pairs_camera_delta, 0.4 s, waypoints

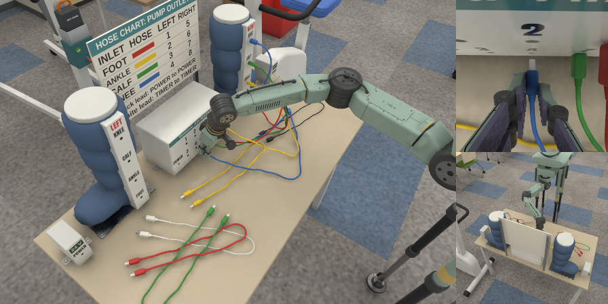R -76 -4 1133, -26 49 83, 58 -61 54, 13. Base. Camera 913, 2 -65 -76

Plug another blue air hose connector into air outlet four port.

position x=-16 y=-9 z=+8 grip=-7
